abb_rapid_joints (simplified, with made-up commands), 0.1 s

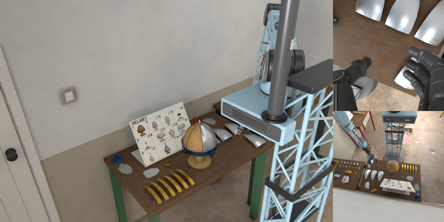R joints 49 74 6 114 -41 -17 63, 478 -287 131, 26 13 -96, 33 -94 -4, 76, tips 0 -50 176, 30 48 178, 0 49 178, -30 48 178. Torso joints 857. Base. Camera -583 1009 1200, 73 -48 -49, -58 -81 -6
MoveAbsJ [49.1,73.7,5.9,114.2,-40.9,-16.6,63.3], v10, fine, tool0;
g_MoveTo 75.5;
Set_thumb [0.0,-50.2,175.8];
Set_index [30.3,48.4,178.3];
Set_middle [0.0,48.6,177.6];
Set_ring [-30.3,48.1,178.0];
Set_torso [857.4];
Set_base [0.0,0.0,0.0];

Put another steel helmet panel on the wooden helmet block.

MoveAbsJ [42.9,75.4,1.5,107.1,-30.8,-8.5,67.8], v300, fine, tool0;
g_MoveTo 76.2;
Set_thumb [0.0,-50.6,175.8];
Set_index [30.3,48.3,177.9];
Set_middle [0.0,48.9,177.7];
Set_ring [-30.3,48.5,178.0];
